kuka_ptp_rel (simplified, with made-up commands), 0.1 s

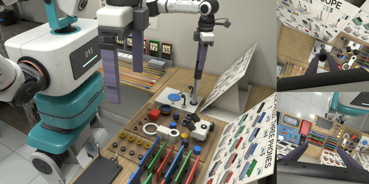R joints 157 35 -125 88 -39 103 -137, 383 -217 1256, 0 0 -100, 0 100 0, 128. L joints 113 53 -105 82 103 -96 -133, 510 355 1044, 0 0 -100, 32 -95 0, 35. Torso joints 366. Base. Camera 551 -603 1503, -29 78 -55, 94 33 -2

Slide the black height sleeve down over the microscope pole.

L: PTP_REL {A1 -0.07, A2 0.11, A3 -0.01, A4 0.18, A5 -0.05, A6 0.09, A7 0.07}
L: GRIP(22.4)
